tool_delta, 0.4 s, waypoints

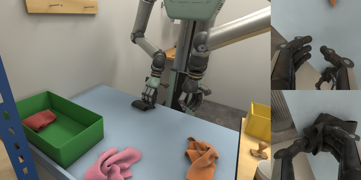R 111 481 849, -15 97 -20, -60 -25 -76, 31, tips 0 -25 144, 23 24 146, 0 24 146, -23 24 146. L 267 397 656, 0 100 -1, -94 0 -34, 18, tips 0 18 145, 23 -17 147, 0 -17 146, -23 -17 147. Base. Camera 506, 2 44 90, 100 -5 0

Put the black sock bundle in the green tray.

R500504502492500500491t500505501i500495501m500496501r500494501 L500500500500500500499t500500500m500500500r500500500 B500500500
